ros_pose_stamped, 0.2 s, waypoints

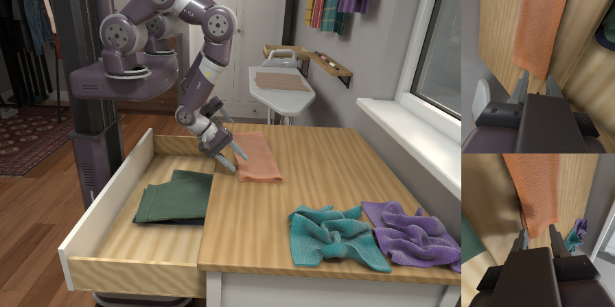R 392 -196 210, 72 -1 -69, 69 10 72, 45. L 338 142 209, 70 -11 -70, -71 -16 -68, 38. Base. Camera 395 -1115 680, -3 90 -43, 100 5 3
right_pose: {position: {x: 0.3924, y: -0.1964, z: 0.2104}, orientation: {x: 0.619, y: 0.680, z: 0.259, w: 0.295}}
right_gripper: {position: 0.0449}
left_pose: {position: {x: 0.3379, y: 0.1419, z: 0.2085}, orientation: {x: -0.690, y: 0.613, z: -0.324, w: 0.207}}
left_gripper: {position: 0.0379}
base: {forward: 0.0000, left: 0.0000, turn_left: 0.000}

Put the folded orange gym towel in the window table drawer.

right_pose: {position: {x: 0.3944, y: -0.1987, z: 0.2148}, orientation: {x: 0.625, y: 0.681, z: 0.248, w: 0.289}}
left_pose: {position: {x: 0.3471, y: 0.1406, z: 0.2216}, orientation: {x: -0.721, y: 0.592, z: -0.313, w: 0.178}}
left_gripper: {position: 0.0420}
